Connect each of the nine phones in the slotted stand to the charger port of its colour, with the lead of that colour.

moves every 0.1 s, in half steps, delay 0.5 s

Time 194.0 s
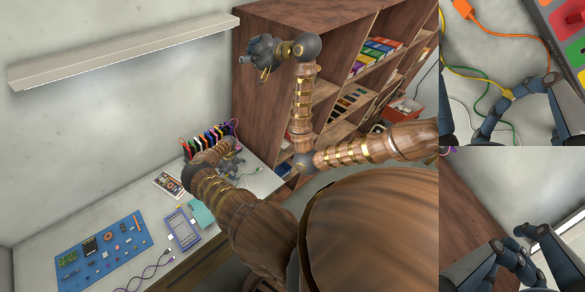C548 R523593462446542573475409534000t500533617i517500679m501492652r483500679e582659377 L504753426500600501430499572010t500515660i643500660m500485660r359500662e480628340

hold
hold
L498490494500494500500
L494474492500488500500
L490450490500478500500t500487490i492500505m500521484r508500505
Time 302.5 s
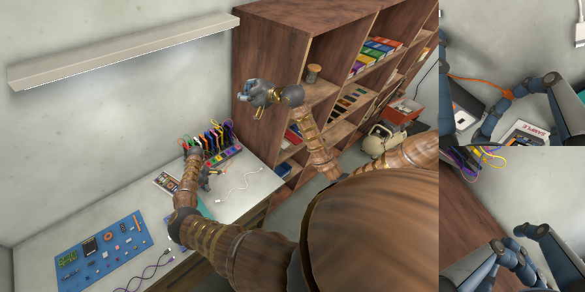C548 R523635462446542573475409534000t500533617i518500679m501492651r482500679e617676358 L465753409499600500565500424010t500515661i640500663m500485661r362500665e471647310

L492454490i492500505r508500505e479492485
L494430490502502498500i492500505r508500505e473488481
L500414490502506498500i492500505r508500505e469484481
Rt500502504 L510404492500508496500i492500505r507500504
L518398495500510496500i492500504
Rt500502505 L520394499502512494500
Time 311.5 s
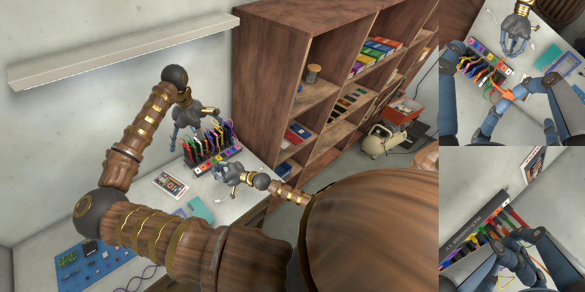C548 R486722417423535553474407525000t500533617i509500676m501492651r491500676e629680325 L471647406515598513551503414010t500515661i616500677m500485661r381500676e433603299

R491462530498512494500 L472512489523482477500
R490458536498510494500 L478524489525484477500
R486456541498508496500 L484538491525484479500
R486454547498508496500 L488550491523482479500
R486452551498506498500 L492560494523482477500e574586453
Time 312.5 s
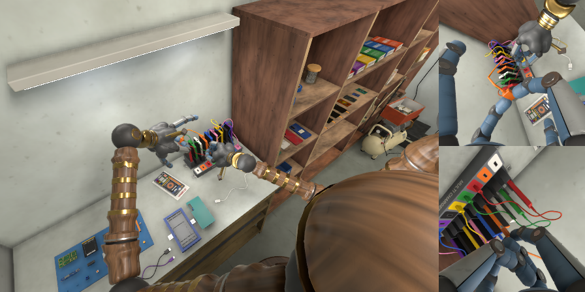C548 R480702435441545567470411534000t500533617i509500676m501492651r491500676e616679344 L455654401540568561579509439010t500515661i616500677m500485661r381500676e448641262

R477522569e469472565 L495546516515488487500
R481526559 L497536514511490488500
R488522544 L498524510508492492500
R491516528 L500516506506496496500
R497506512 L502506502
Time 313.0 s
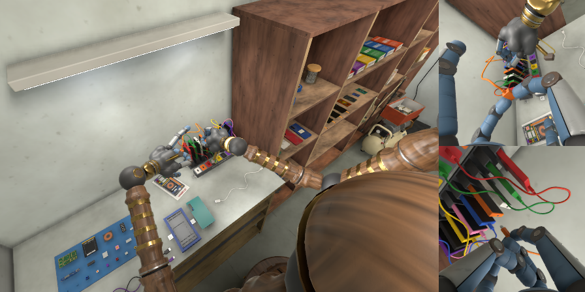C548 R474694452445546570470411535000t500533616i509500676m501492651r491500676e607674360 L453671402540545580588504453010t500515661i616500677m500485661r381500676e472662255

L504500500500498500500
hold
hold
hold
hold
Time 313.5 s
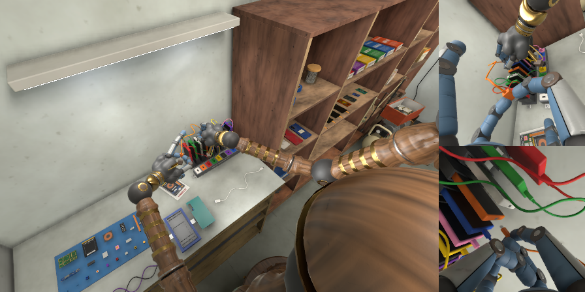C548 R468700466445546570470411535000t500533617i509500676m501492651r491500676e601669371 L451680406538532587592500460010t500515661i616500677m500485661r381500676e482668257

R502510498500504502500
R504520498500504504500
R504518496
R504512498
R504510500
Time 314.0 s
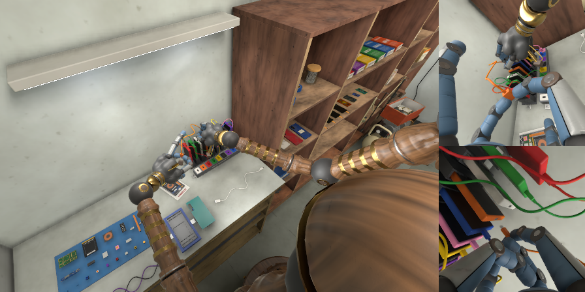C548 R468701467445546570470411535000t500533617i509500676m500492651r491500676e601669372 L451681406537532587592500461010t500515661i616500677m500485661r381500676e483668257

R504510500
R504512498
R504514498500502500500
R504512498
hold
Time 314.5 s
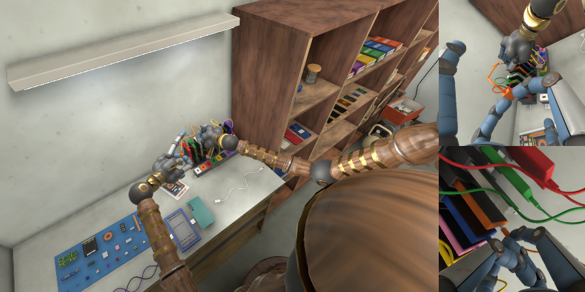C548 R468705466445545571472411535000t500533617i509500676m500492651r491500676e600669370 L451681406537532587592500461010t500515661i616500677m500485661r381500676e483668257

hold
R506494498
R506480498
R502482500
R500490502
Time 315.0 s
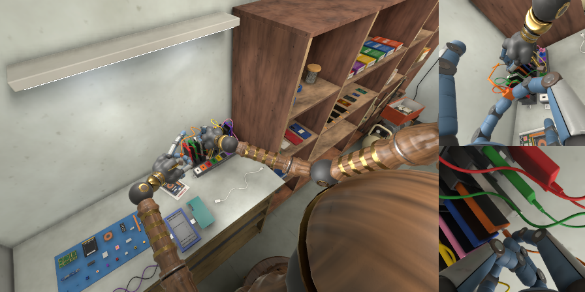C548 R468706466446544571473410535000t500533617i508505675m500492651r491505676e600669370 L451681406537532587592500461010t500515661i616500677m500485661r381500676e483668258

R502500502
R504506500
R504510498
hold
Rt500502504
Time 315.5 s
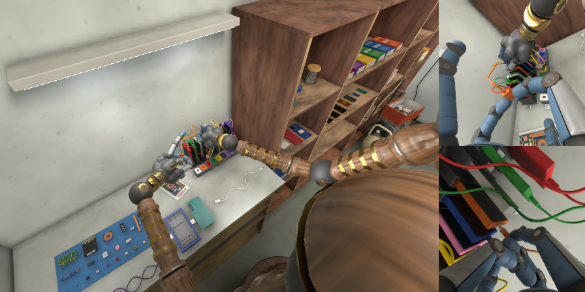C548 R468704467446545571472411535000t500533617i505500673m501492651r494501674e600669370 L451681406537532587592500461010t500515661i616500677m500485661r381500676e483668258

hold
Rt500502505
hold
hold
hold
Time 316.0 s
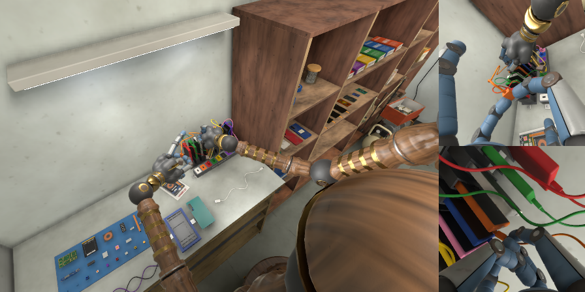C548 R468706467446545571472411535000t500533617i506499674m500492651r493501675e600669370 L451681406537532587592500461010t500515661i616500677m500485661r381500676e483668257

hold
hold
hold
R504492498t500502504 L504490498
R506484496 L504480498
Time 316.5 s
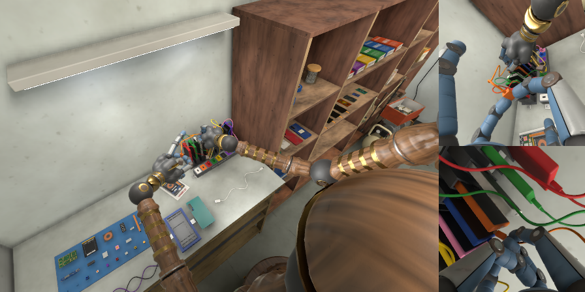C548 R468706467446545571472411535000t500533616i506499674m500492651r493501675e600669370 L451681406537532587592500461010t500515661i616500677m500485661r381500676e483668257

R508474494t500502505 L504468498
R508466490 L504460500
R511462484 L506452498496502504500
R515466479500498500500 L510446494492506508500
R517474471500496500500 L512446493487510511500e438464497
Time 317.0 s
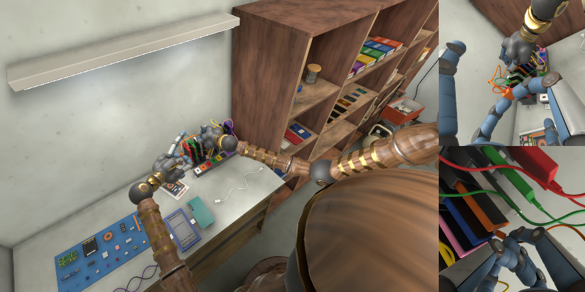C548 R468705467446545571472411535000t500533617i507499674m500492651r493501675e600669370 L451680406537532587592500461010t500515661i616500677m500485661r381500676e483668257

R522484465500496500500 L516450493485512515500e428454501
R522492459500496500500 L520452491481516519500
R524500453500496500500t500502504 L521452489479518521500
R526502451500494500500 L521452489477518523500
R526502451500494500500t500502505 L523454489475518523500
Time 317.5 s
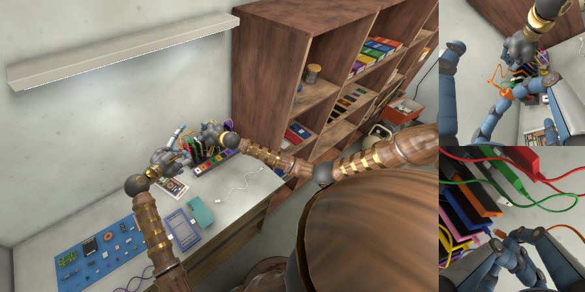C548 R470697463445545571472411535000t500533616i507499674m500492651r493501675e603671368 L452669405538536585591501459010t500515661i616500677m500485661r381500676e477665257

R524502453500494500500 L525454489475518523500
R524504453500494502500 L525454489477518523500
R524504453500494502500 L522456491477518521500t500488491m500520483r501500500e436416543
R524508453500496500500 L524460493477518521500e442414549
R520516453500494500500 L526470497477516521500e453420556
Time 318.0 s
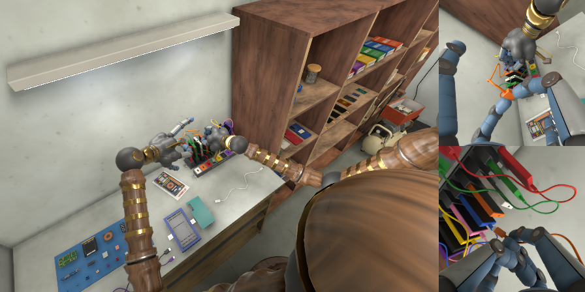C548 R475695451442546568470411534000t500533617i507499674m500492651r493501675e610675358 L456657402540558571584508446010t500515661i616500677m500485661r381500676e457651258

R518526455500494500500 L528480503479516521500r503500501
R516536457500494500500t500502504 L528490511479516519500
R512542458500494500500 L527498517479516519500
R512548458498492500500t500502505 L529504519479514519500
R512550458498492500500 L529506519481514519500
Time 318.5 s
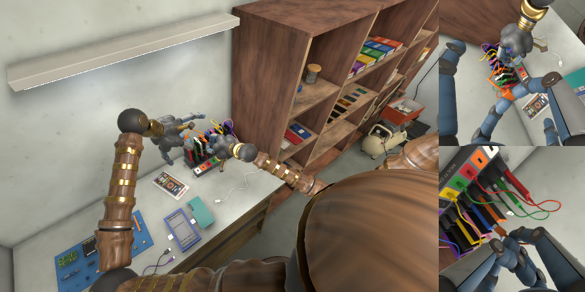C548 R481697438439546564468411533000t500533617i507499674m500492651r493501675e617678345 L461646399536580549571510431010t500515661i616500677m500485661r382500676e439629268

R512550458500494500500 L529506517481514519500
R510548458500494500500 L529504517481514517500
R510542462500494500500 L527504517483512515500
R507536470500494500500 L523504513485510513500e510464554
R507526478 L518502509489506512500
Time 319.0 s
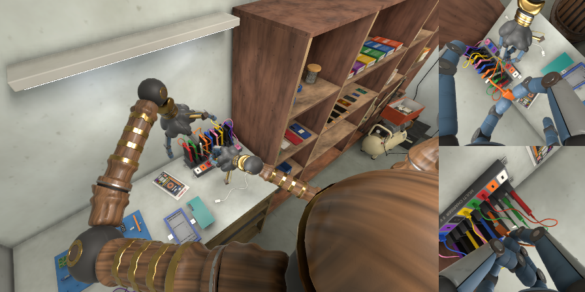C548 R484707426435547560466412531000t500533617i507499674m500492651r493501675e622680334 L468645402525593526559507419010t500515661i616500677m500485661r384500677e433612286

R507516486500498500500t500502504 L512500507494504508500
R504508492
R502502496t500502505
hold
hold
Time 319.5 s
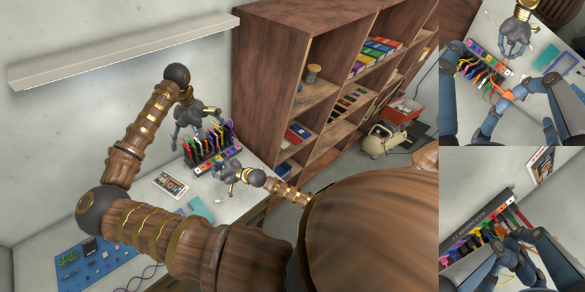C548 R486720416432547556464412529000t500533617i507499674m500492651r493501675e626680326 L474647406512599508548501412010t500515661i616500677m500485661r384500677e434601303

hold
hold
hold
hold
Rt500502504i512501504r490499503
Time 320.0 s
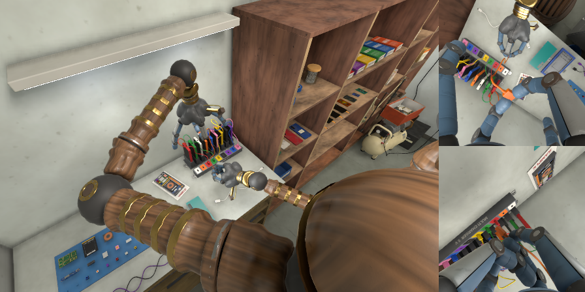C548 R487723414431547555463412529000t500533617i507499674m500492651r493501675e627680325 L474648407509599505546500411010t500515661i616500677m500485661r384500677e435599307

Ri514501504r487499503
Rt500502505i514501504r486499504
Ri509500503r490500503
hold
hold
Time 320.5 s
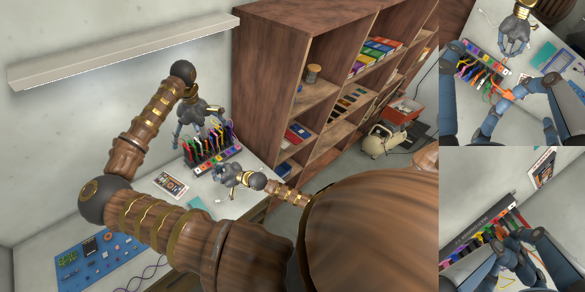C548 R487723414431547555463412529000t500533617i507499674m500492651r493501675e627680325 L474648407509599505546500411010t500515661i616500677m500485661r384500677e435599307

Ri501500500
hold
hold
R510492492t500502504
R519488487
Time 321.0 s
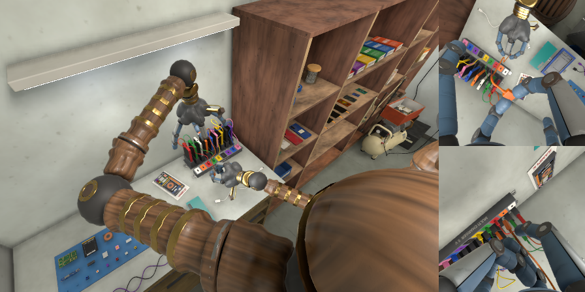C548 R487723414431547555463412529000t500533616i521500679m500492651r479500679e627680325 L474648407509599505546500411010t500515661i616500677m500485661r384500677e435599307

R529482479t500502505
R535478474500498500500 L504498498
R539478468
R541480468500500502500
R535486474e518492459
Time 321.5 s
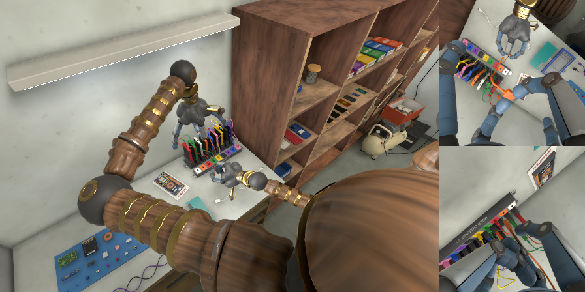C548 R487722414431547555463412529000t500533617i522500679m500492651r478500679e627680324 L474648407509599505546500411010t500515661i616500677m500485661r384500677e435599307

R525490481
R514494491
Rt500502504
hold
Rt500502505
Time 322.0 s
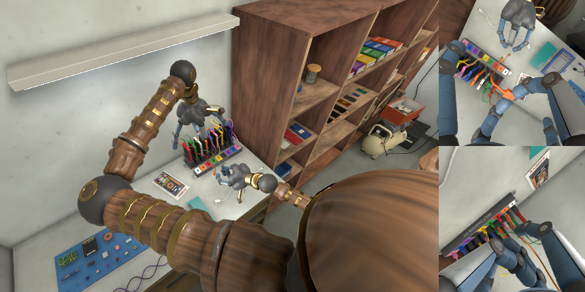C548 R497717406431547554463412529000t500533616i522500679m500492651r478500679e634678312 L474648406509599505546500411010t500515661i616500677m500485661r384500677e435599307

hold
hold
hold
hold
R498508504500498506500
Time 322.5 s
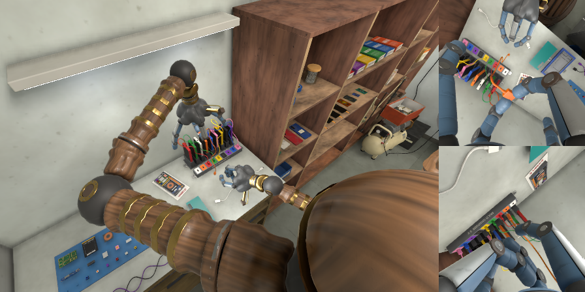C548 R500716404431547555463412529000t500533617i522500679m500492651r478500679e636677308 L474648407509599505546500411010t500515661i616500677m500485661r384500677e435599307

R491516512497496514500
R487522517499494518500t500502504
R483524521499494518500
R479522523499496512500t500502505
R477516523500498506500
